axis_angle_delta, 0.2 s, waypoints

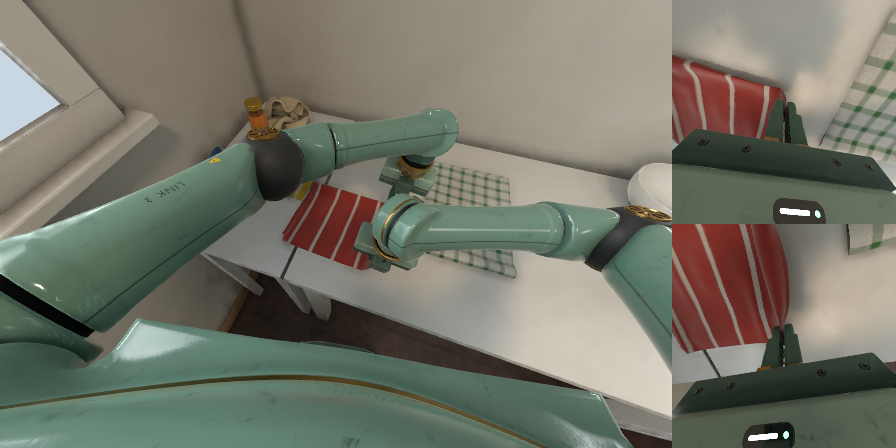R 365 -51 52, 18 7 -98, -22 -97 -11, 4. L 526 -89 51, -1 10 -99, -22 -97 -10, 5. Base. Head 8 60. Camera 166 10 523, 50 7 -87, 14 -99 0

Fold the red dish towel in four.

right position: 0.4 1.4 1.5; rotation: -0.74 0.58 -0.33 1.5; gripper: 0.5
left position: 0.3 1.5 1.5; rotation: -0.92 0.32 -0.22 2.3; gripper: 0.1
base: 0.0 0.0 0.0
